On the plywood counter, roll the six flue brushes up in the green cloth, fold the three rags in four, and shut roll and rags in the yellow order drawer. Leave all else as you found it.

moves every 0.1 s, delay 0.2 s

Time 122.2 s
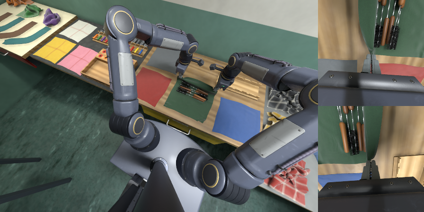C567 R590645343500600500534500594002e598548275 L537645368500600500448500414002e469554344 E530566

R494501487500483500500 L494501487500517501500
R494501487500483500500 L494501487500517500500
R494501487500482500500 L493501487500518500500
R493501487500482500500 L493501487500518500500
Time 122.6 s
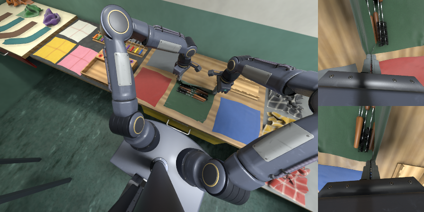C567 R588646338500600500509500600002e599546271 L535646363500600500428500430002e466553344 E530566

R493501487500483500500 L494501487500517500500
R494501488500485500500 L494501488499515500500
R496501490500487500500 L495501490499513500500
R496500492500490500500 L497501492500510500500
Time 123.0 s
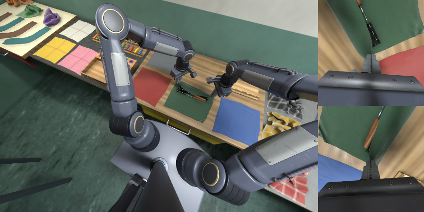C567 R586646333500600500484500599002e600545268 L533646358500600500413500451002e464553343 E530566

R497500494500493500500 L498500494500507500500
R498500496500496500500 L498500496500504500500
hold
hold
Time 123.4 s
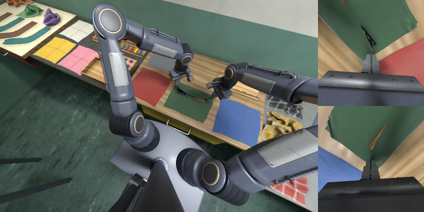C567 R584647330500600500471500596002e601545267 L532647355500600499407500463002e463553343 E530566

hold
hold
hold
R499500497 L498499497
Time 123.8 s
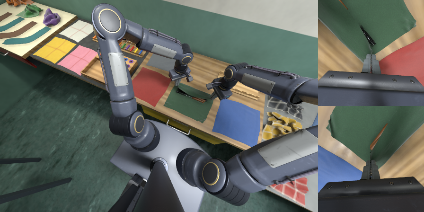C567 R584647330500600500470500595002e601545267 L531647355500600499407500463002e463553343 E530566

R499501495 L497500495
R498501492 L496501493
R497501491 L495502492
R496502490 L495503491
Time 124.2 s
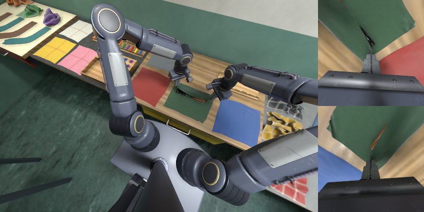C567 R584647329500600500470500595002e601544266 L531647354500600500407500463002e462552342 E530566

R496504490 L495504492
R497507492 L495506493
R498508493 L496508494
R498508495 L498508495
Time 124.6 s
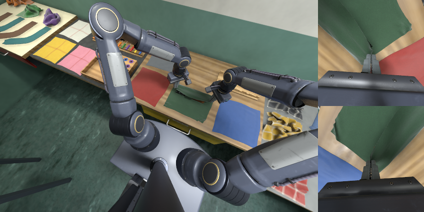C567 R583649326500600500470500595002e601543265 L529649351500600500407500463002e461551341 E530566

R499508496 L499508496e500505505
R499507497 L499506497
R499504498 L499504498
R499502499 L499502499
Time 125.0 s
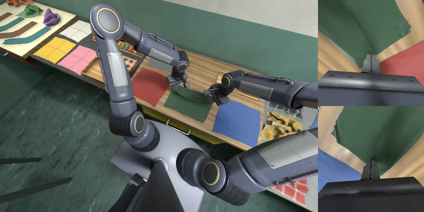C567 R582652324500600500470500595002e601544266 L528653349500600500407500463002e462553343 E530566

R500500499
hold
R500499499
hold
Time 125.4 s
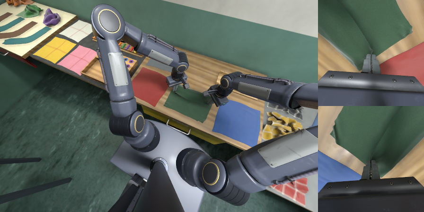C567 R582653324500600500470500595002e601544267 L528653349500600499407500463002e462553343 E530566

R500499499500500500512 L500499499500500500512
hold
hold
hold
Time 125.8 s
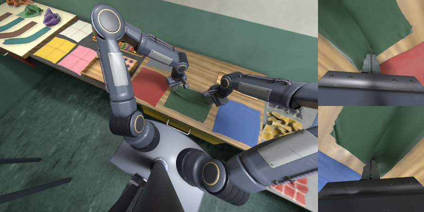C567 R582653324500600500470500595002e601544266 L528653349500600499407500463002e462553343 E530566

hold
hold
hold
hold
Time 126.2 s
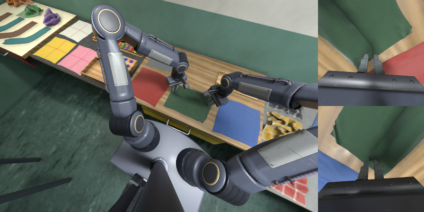C567 R582653324500600500470500595014e601544266 L528653349500600499407500463014e462553343 E530566

hold
R500500499 L498499500
R501499499 L497499500
R502497498 L497497500
R501494498 L498494500
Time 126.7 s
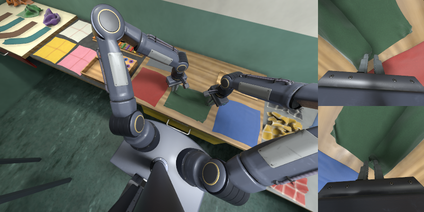C567 R582653324500600500470500595014e601544266 L527653349500600499407500463014e461553343 E530566

R500490498 L498490500
R500487499 L499487500
R501486499 L499486499
R501487499 L499487499
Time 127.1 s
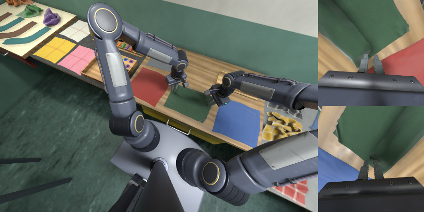C567 R583650323500600500470500595014e601543264 L527650350500600499407500463014e460551341 E530566

R500488499 L499488499
R500491499 L499490500
R500494499
hold
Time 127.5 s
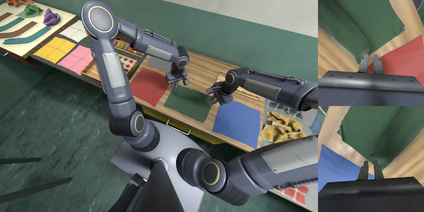C567 R583645323500600500470500595014e600541261 L526645350500600499407500463014e458549339 E530566

hold
hold
R498500501500504500540 L503499499501496500540
R495500504500508500540 L506499499501492500540
R493500507500512500540 L509500498500488500540
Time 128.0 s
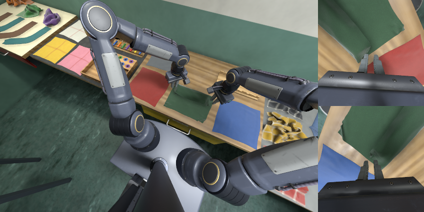C567 R583645323500600500471500596014e600541261 L526645350500600499407500463014e459549338 E530566

R492500508500515500540 L510501498500485500540
R491501509500517500540 L512500498500483500540
R491501509500518500540 L513499498500482500540
R491500510500518500540 L512500497500482500540
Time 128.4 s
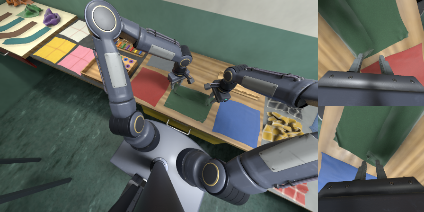C567 R580645326500600500489500599038e597542265 L531645350500600500416500446058e463549339 E530566

R490500510500518500540 L512500497500482500500
R490501510500518500531 L513500498500482500500
R491501510501518500500 L513500498500482500500
R491501509501518500500 L511501498501482500500e511503503
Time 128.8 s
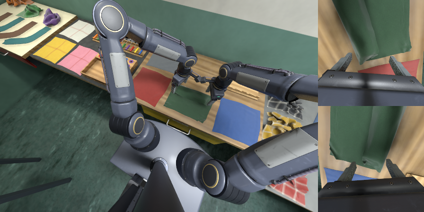C567 R576645331500600500515500599095e594542270 L536645349500600500433500426105e469549340 E530566

R492503507500517500500 L510503497501483500500e510503503
R493509506500512500500 L509510497500488499500
R494515505500507500500 L507515498500493499500
R496519503 L504519499
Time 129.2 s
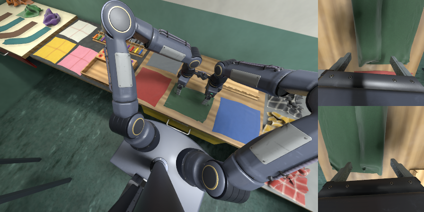C567 R573647335500600500540500592105e591543274 L541646348500600500454500411105e473550341 E530566

R498520501 L502521498
R499517500 L501518498
R499514499 L501514498
R499509499 L501509499
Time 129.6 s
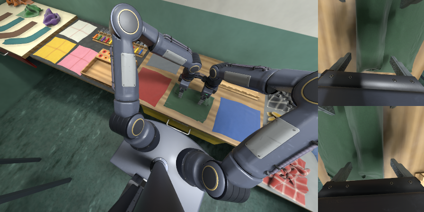C567 R571655336500600500543500590105e590547279 L543655348500600500457500410105e477553343 E530566

R499506499 L500505499
hold
hold
L500500499
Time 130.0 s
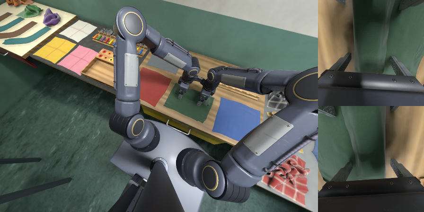C567 R571659336500600500543500590105e590548281 L543658348500600500457500410105e478555344 E530566

hold
R500499500500500500495 L500499500500500500495
R501499502 L501499502
R502499503 L502499504
